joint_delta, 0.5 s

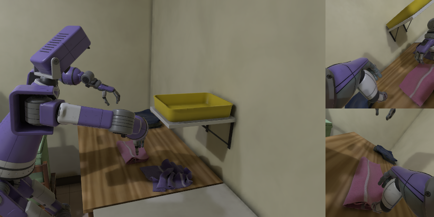R joints 111 25 -116 88 98 -17 -15, 519 50 79, 6 14 -99, 32 94 15, 52, tips 15 14 124, 21 80 125, 4 80 125, -12 81 122. L joints 103 105 -77 131 78 -37 19, 428 350 282, 26 -6 -96, -93 24 -26, 42, tips 15 -18 124, 21 -76 125, 4 -76 125, -13 -77 122. Torso joints 427. Base. Camera 184 -1165 731, 35 89 -30, 93 -36 4

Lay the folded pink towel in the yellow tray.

R345468699325697276040501t500500500i500500500m500500500r500500500 Lt500499500i500500500m500500500r500500500 B500500500
